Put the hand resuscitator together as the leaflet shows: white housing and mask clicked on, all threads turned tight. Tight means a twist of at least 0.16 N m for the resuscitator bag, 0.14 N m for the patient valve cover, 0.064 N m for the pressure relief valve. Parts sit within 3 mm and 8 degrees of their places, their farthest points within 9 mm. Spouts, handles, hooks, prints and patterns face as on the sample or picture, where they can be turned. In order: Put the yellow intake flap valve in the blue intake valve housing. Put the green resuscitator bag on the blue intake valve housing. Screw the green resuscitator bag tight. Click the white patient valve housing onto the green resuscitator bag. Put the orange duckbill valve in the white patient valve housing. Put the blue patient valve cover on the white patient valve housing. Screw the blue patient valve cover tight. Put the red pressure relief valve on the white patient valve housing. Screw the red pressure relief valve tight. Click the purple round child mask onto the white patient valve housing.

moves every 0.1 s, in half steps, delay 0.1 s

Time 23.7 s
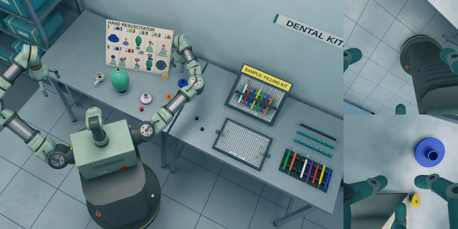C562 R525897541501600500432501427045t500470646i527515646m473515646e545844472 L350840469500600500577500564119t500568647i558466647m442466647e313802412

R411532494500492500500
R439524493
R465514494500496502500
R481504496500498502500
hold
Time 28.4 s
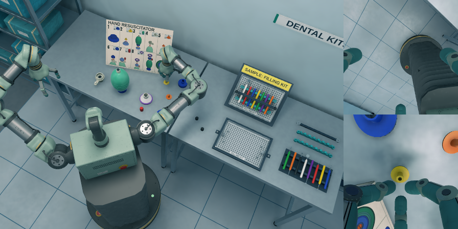C562 R506905526499600500419499442012t500485644i512507643m488507643e548849469 L350840469500600500577500564119t500568647i558466647m442466647e313802412

R498498498
R498504498
R498514498t500499500
R500528498502500498500
R500540498
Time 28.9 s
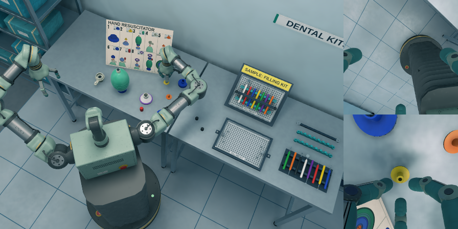C562 R506906527499600500419499442027t500478647i519511646m481511646e548850470 L350840469500600500577500564119t500568647i558466647m442466647e313802412

R500544498
R500538496
R498528496
R498516498
R500508498
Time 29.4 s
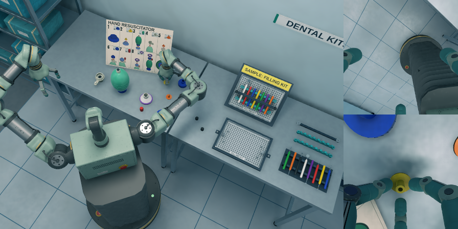C562 R506914527500600500419501442027t500478647i519511646m481511646e548853470 L350840469500600500577500564119t500568647i558466647m442466647e313802412

hold
hold
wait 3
Rt500505500i496498500m504498500
R498496496
Rt500505500i496498500m504498500
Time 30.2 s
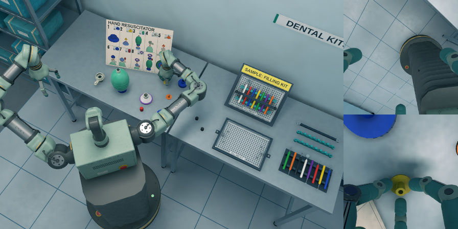C562 R506915527500600500419501442026t500479647i518510647m482510647e548853470 L350840469500600500577500564119t500568647i558466647m442466647e313802412

Rt500505500i496498500m504497500
Rt500505500i496498500m504497500
Rt500505500i496498500m504497500
Rt500505500i496497500m505498500
Rt500501499i499499499m502500499
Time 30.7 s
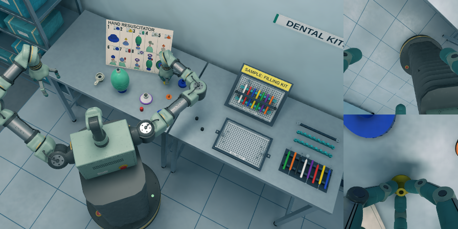C562 R506915527500600500419501442012t500487647i513507647m487507647e548853470 L350840469500600500577500564119t500568647i558466647m442466647e313802412

Rt500508495i489494493m511494493
Rt500516490i480488486m520488486
Rt500521488i474485481m525485481
Rm524486482
R500494498t500519489m523487483
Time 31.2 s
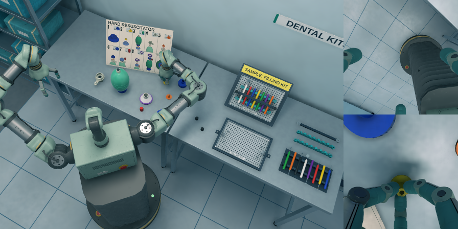C562 R506915527500600500419501442007t500490646i512506646m490505645e548853470 L350840469500600500577500564119t500568647i558466647m442466647e313802412

R500490498
R496482498
R490468499
R470456499
R446446500e469472530
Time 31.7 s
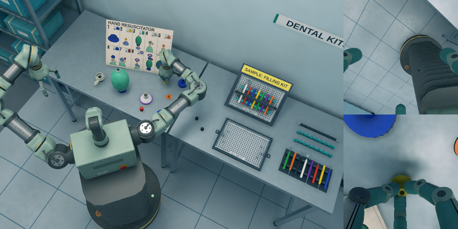C562 R506913527500600500419501442006t500490645i511507646m490504645e548853470 L350840469500600500577500564119t500568647i558466647m442466647e313802412

R416442502
R388444503i474485481m524489483
R368448505
R356452505
R358456504
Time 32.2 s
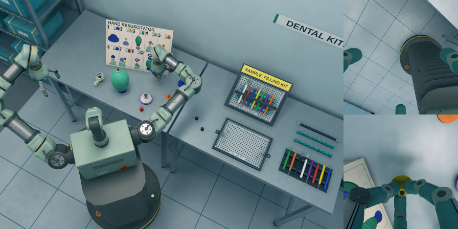C562 R491904528501600501419501442006t500490645i511507646m490505645e540847477 L350840469500600500577500564119t500568647i558466647m442466647e314802412

R366458505
R388464503
R416472502
R446482500
hold
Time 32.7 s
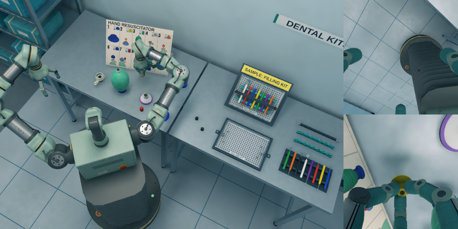C562 R467896529501600500419501442006t500490645i511507646m490505645e524843488 L350840469500600500577500564119t500568647i558466647m442466647e314802412

hold
hold
hold
Ri474484480m524490483
hold
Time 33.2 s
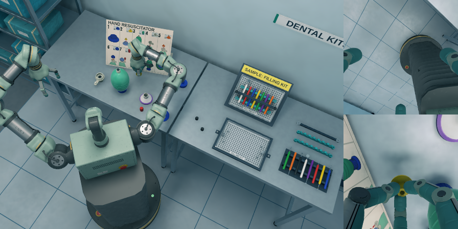C562 R463896529501600500419501442006t500490645i511507646m490505645e521843489 L350840469500600500577500564119t500568647i558466647m442466647e314802412

hold
R502498498
hold
hold
B500500497
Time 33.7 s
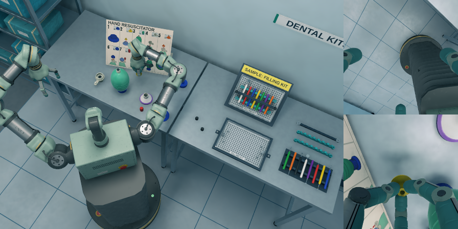C562 R463896529501600500419501442006t500490645i512506646m491506645e521843489 L350840469500600500577500564119t500568647i558466647m442466647e314802412

Rt501518489i473486480m523489484 B499498489
B498496478
B497494465
B496493453
B495491443
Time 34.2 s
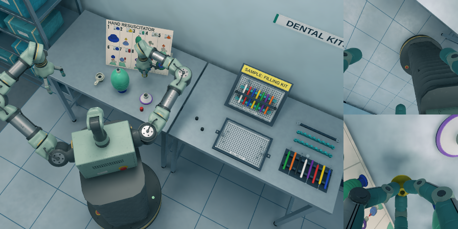C562 R475896526501600500415501448006t500490645i512506646m491506645e529843484 L358840474501600500581499558119t500568647i558466647m442466647e317802418

B495489435
B494488428
B493487422
B493487418
B493487416
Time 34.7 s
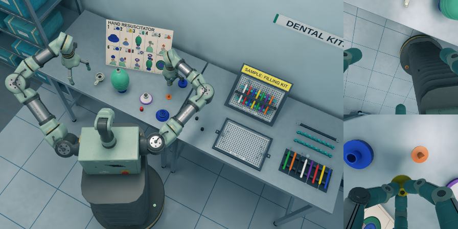C562 R516896510501600500405501470006t500490645i512506646m491506645e556843457 L390840488500600500593500536119t500568647i558466647m442466647e335802443

Rt501518489i473486480m522489485 B493487417
Rt501518489 B492487420
Rt501518489 B493487424
Rt501518489 B494488430
Rt501518489 B495490438
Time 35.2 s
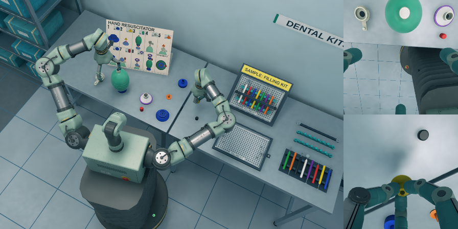C562 R556896479501600500400501498006t500490645i512506646m491506645e580843417 L429840493500600500600500509119t500568647i558466647m442466647e363802466

Rt501518489 B496492448
Rt502518489 B497493458
Rt502518489 B498495470
Rt502518489 B498497482
Rt502518489
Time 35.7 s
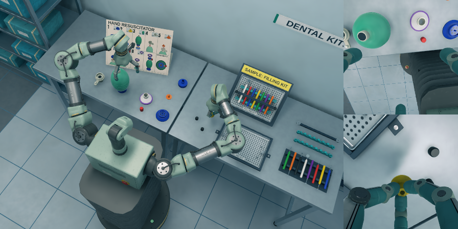C562 R574896458500600500401500514006t500490645i512506646m491506645e588843390 L450840492500600500600500493119t500568647i558466647m442466647e384802476

Rt502518489i472486480
Rt502517489
Rt502517489
Rt502517490
Rt502517490
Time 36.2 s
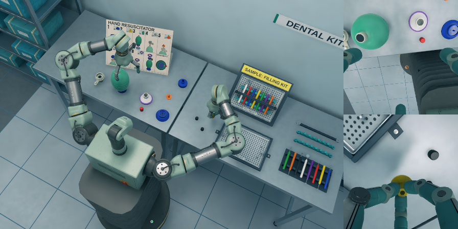C562 R574896457501600500401501514006t500491645i512507646m491506645e588843388 L451840492500600500600500493119t500568647i558466647m442466647e385802477

Rt502517490
Rt502517490i472486479
Rt502517490
Rt502517490
Rt502517490
Rt502517490
Rt502517490
Rt502517490
R494498499500498500500t502517490
R484498500500492500500t502517490
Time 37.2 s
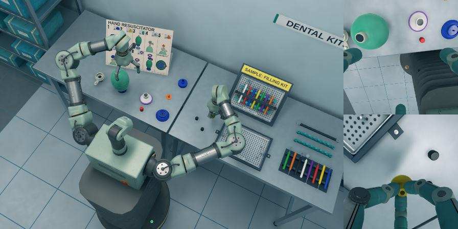C562 R574896457501600500401501514006t500491645i511507646m491506645e588843388 L451840492500600500600500493119t500568647i558466647m442466647e385802477

R466498502500482500500t502517490
R440496507500466500500t502517490
R413496510500450500500t502517490m522489486
R387496513500436500500t502517490
R369496515500426500500t502517490
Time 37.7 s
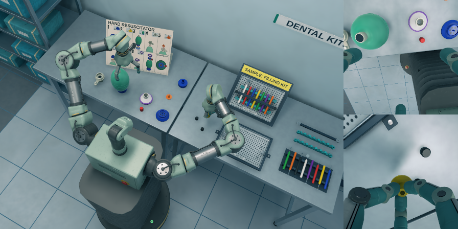C562 R566896458501600500400501496006t500491645i511507646m490506646e587842391 L451840492500600500600500493119t500568647i558466647m442466647e385802477

R361496516500420500500t502516491m522489485
R357498516500418502500t502516491
R357498515500418502500t502516490i472485478
R357500515500422502500t502517490m522490485
R357502515500428500500t502517490
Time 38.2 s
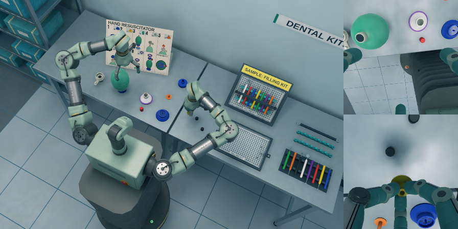C562 R539896462500600500415500447006t500490645i511507646m490505646e581840403 L451840492500600500600500493119t500568647i558466647m442466647e385802477

R357506515500440500500t502516490i473485479
R359512516500456500500t502516490
R363516514500472502500t502516490
R375520512t502516490
R392518510500494502500t502516491
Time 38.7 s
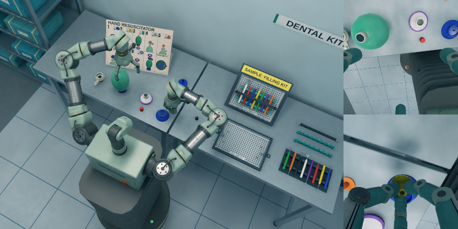C562 R513898465500600500438500422006t500490645i511507646m490505646e569840420 L450840492500600500600500493119t500568647i558466647m442466647e385802477

R418514507t502516491
R444508504t502516490
Rt502516490
Rt502516490
Rt502516490
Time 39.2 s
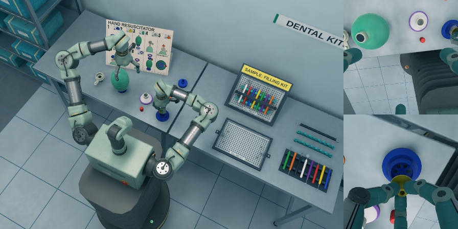C562 R499900467500600500439500421006t500490645i511507646m490505646e559842429 L450840492500600500600500493119t500568647i558466647m442466647e385802477

R500498498t502516490
Rt502516490
Rt502516491
R502500496t502516491m522491485
R507506495t502516491
R513512494t502516490i472485478
R515520494t502516491
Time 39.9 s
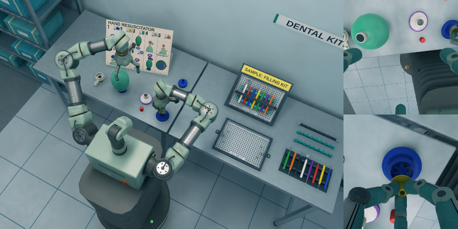C562 R499901467500600500439500421006t500490645i511507646m491506646e559843429 L450840492500600500600500493119t500568647i558466647m442466647e385802477

R513524494t502516491
R509526495t502516491m522491486
R504526496t502516491
R502526498t502516491
R500526498t502516491
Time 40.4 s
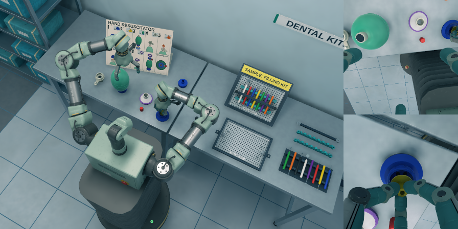C562 R501905466500600500439500421006t500490645i511507646m491506646e561846428 L450840492500600500600500493119t500568647i558466647m442466647e385802477

R500526498t502516491
R500524498t502516491
R502522498t502516491
R502516498t502516491
Rt502516491
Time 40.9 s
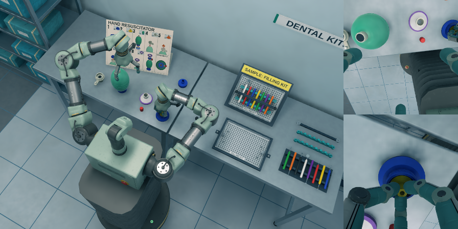C562 R501910466500600500439500421006t500490645i511507646m490505646e561849429 L450840492500600500600500493119t500568647i558466647m442466647e385802477

Rt502516491
Rt502516491
Rt502516491
Rt502516491
Rt502516491
Rt502516491
R500502496t502516491
R500498496t501510495i482491489m514494493 L500500500500496500500
Rt500502499i497498499m503499499 L495508507500486500500
Rt500499500i501500500m499501500 L486520518500470500500
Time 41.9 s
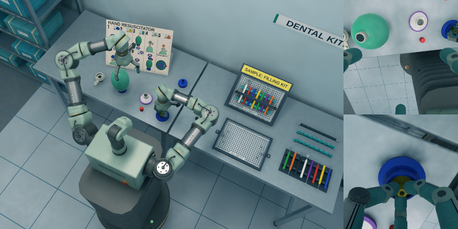C562 R501910466500600500439500421007t500490646i511507646m490506646e561849429 L450840492500600500600500493119t500568647i558466647m442466647e385803477

R500498496t500498500i502501500m498501500 L472538535500444500500
R502492496t500497500i502502500m497502500 L460556551500416500500
R504478496 L449574568500392502500
R511462493500502500500 L444582577500378502500
R526448485500506500500t500497500m498501500 L444582575500380502500
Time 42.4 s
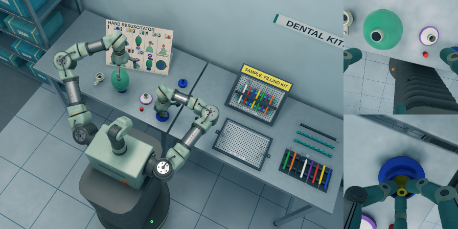C562 R501909466500600500439500421015t500486646i514509646m487508646e561848429 L444850501500600500592500538119t500568647i558466647m442466647e381809479

R551440474500512500500t500492500i505502500m494503500 L451572566500394502500
R580440459500520500500t500484500i512507500m487508500 L463554549502418502500
R603444448500524500500t500478500i519511500m481511500 L475536531502446502500
R620450440500530500500t500474500i523513500m477513500 L487518514502470500500
R627454435500530500500t500473500i525514500m476514500
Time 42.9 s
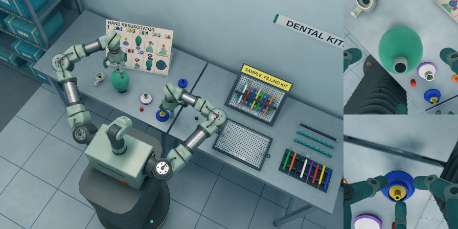C562 R514898460500600500431500427049t500467646i528516646m472516646e569842420 L436862512500600500555500584119t500568647i558466647m442466647e375819483

R629456435500532500500t500473500i525514500m475514500
R631456433500532498500t500473500i525514500m475515500
R631456433500532498500t500473500i524514500m475514500
R631456433500532498500t500482500i517510499m483510499
R631456435500534500500m491505499
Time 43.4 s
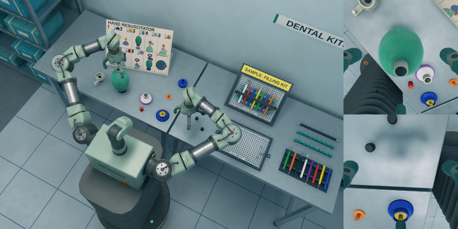C562 R539890448500600501418500443137t500423647i566538647m434538647e583838398 L436863513500600500552500586119t500568647i558466647m442466647e374820483

R631456435500534500500
R631456435498534500500t500499500
R625456435500532500500
R616460440498528500500
R601464448500524498500
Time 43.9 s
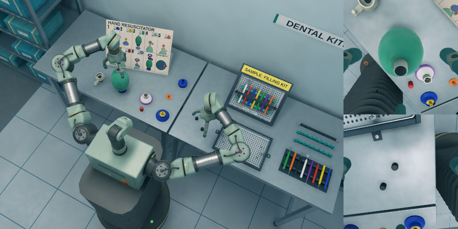C562 R564882436500600500407500463142t500418647i571541646m429541646e591836374 L436863513500600500552500585119t500568647i558466647m442466647e374820483

R576474461500518498500
R551482472500512498500
hold
hold
R502496496500502500500
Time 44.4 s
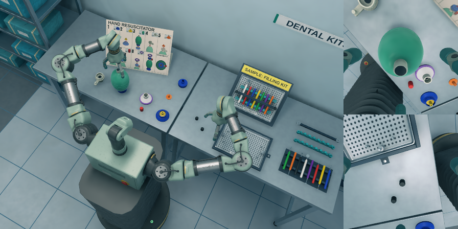C562 R576878430500600500404500472142t500418647i571541646m429541646e592835363 L436863513500600500552500585119t500568647i558466647m442466647e374820483

R500496498
hold
hold
L498506498
L498516498
L498534498
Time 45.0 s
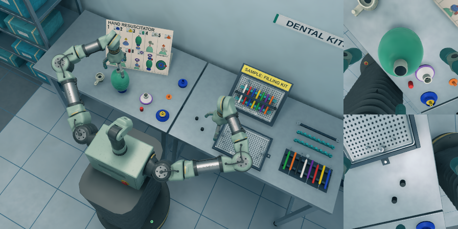C562 R577878430500600500404500473142t500418647i571541646m429541646e592835363 L436863513500600500552500585119t500568647i558466647m442466647e374820483

L498552496
L498564496
L498572496
L498572498
L498568498
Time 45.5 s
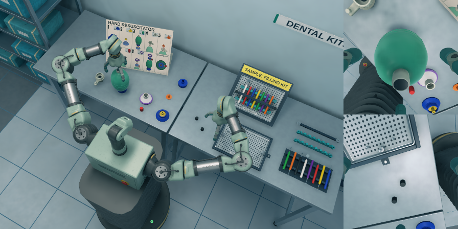C562 R577878430500600500404500473142t500418647i571541646m429541646e592835363 L436872513500600500552500585119t500568647i558466647m442466647e372826485

L498558498
L498546496
L498532496
L500520498
hold
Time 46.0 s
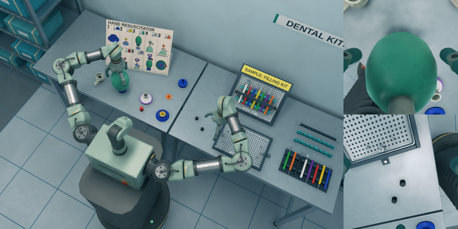C562 R577878430500600500404500473142t500418647i571541646m429541646e592835363 L436884512500600500552500585119t500568647i558466647m442466647e371832486

hold
hold
L498498498
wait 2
Lt500494500i496502500m504502500
hold
Li496502500m504502500
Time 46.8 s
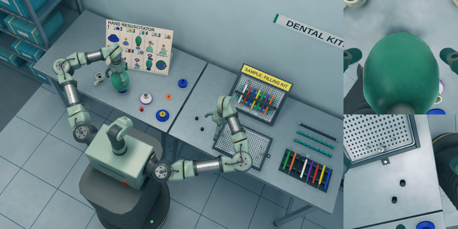C562 R577878430500600500404500473142t500418647i571541646m429541646e592835363 L436885513500600500552500585118t500567647i558467647m442466647e370833487

Lt500498500i496502500m504502500
Li496502500m504502500
Lt500499500i496502500m504503500
Lt500497500i496503500m504503500
Lt500497500i496503500m504503500
Lt500499500i501500500m499500500
Lt500490501i486508500m514508500
Lt500478499i472516496m528516496
Lt500469497i461522491m539522491
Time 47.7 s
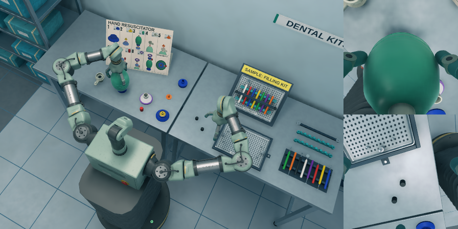C562 R577878430500600500404500473142t500418647i571541646m429541646e592835363 L436885513500600500552500585102t500560647i550471647m449471647e370833487

L498496498t500470496
L498492498
L500482496500498500500
L503468494500496500500m538522491
L517448486500486500500
L531430476500474500500
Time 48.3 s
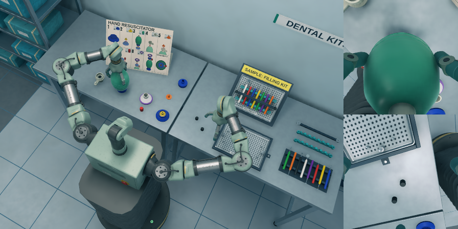C562 R577878430500600500404500473142t500418647i571541646m429541646e592835363 L436883512500600500551500586099t500558647i549472647m451471647e371832486

L552416462500458500500
L568412448500444500500
L585416436500434500500
L594428427500426500500
L604446422500424500500
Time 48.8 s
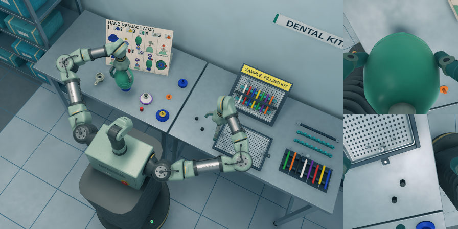C562 R577878430500600500404500473142t500418647i571541646m429541646e592835363 L445869506500600500527500596099t500558647i549472647m451471647e379825487

L609464417500422500500
L613480415500422500500
L615490412500422500500
L617496412500420500500
L617502412500420500500
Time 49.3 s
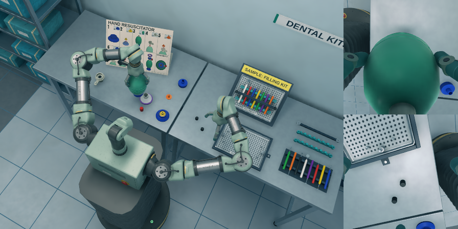C562 R577878430500600500404500473142t500418647i571541646m429541646e592835363 L466862491500600500477500597099t500558647i549472647m451471647e399821489

L615508412500420498500
L613518413500422498500e632534495
L607526417500424498500
L598532424498430498500
L579532437498440498500
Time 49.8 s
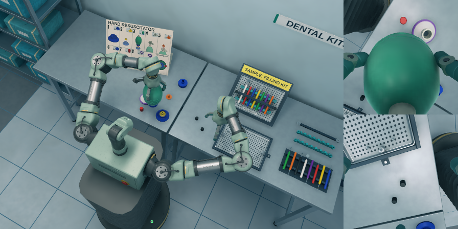C562 R577878430500600500404500473142t500418647i571541646m429541646e592835363 L489865475500600500432499573099t500558647i549472647m451471647e423825489

L557524453500456500500
L535516470500472500500
L516506482
L505500491500494498500
hold
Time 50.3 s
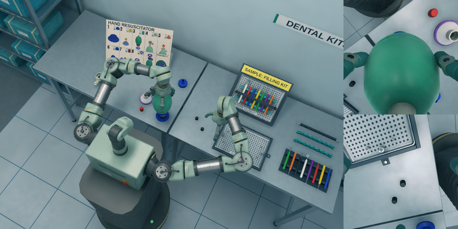C562 R577878430500600500404500473142t500418647i571541646m429541646e592835363 L501870466499600500413500550099t500558647i549472647m451471647e437830487

hold
hold
L498506500
L498516500
L498526502
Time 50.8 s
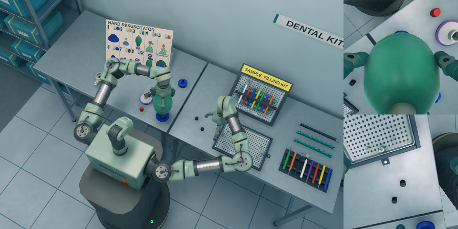C562 R577878430500600500404500473142t500418647i571541646m429541646e592835363 L501870465500600500413500550099t500558647i549472647m451471647e437830487

L498532500
L498532500
L498532498
L498530498
L496528498
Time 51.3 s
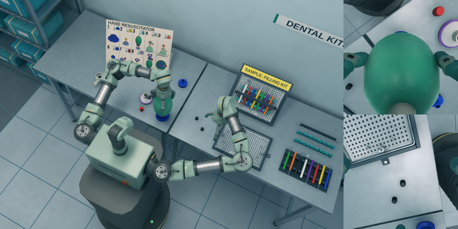C562 R577878430500600500404500473142t500418647i571541646m429541646e592835363 L502877466500600500413500550099t500558647i549472647m451471647e437835488

L496522498
L496516498502502500500i462520491m537523491
L496510498502514500500
L496510500500534500500
L496510500500568500500
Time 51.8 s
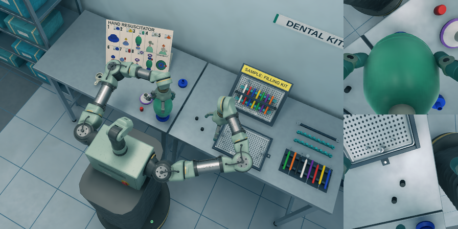C562 R577878430500600500404500473142t500418647i571541646m429541646e592835363 L502880465500600501415500552099t500558647i548471647m450471646e437837489

L496510500500600500500
L496510500500626500500
L496510500500642500500e494486499
L496510502500650500500
L496510502500654500500
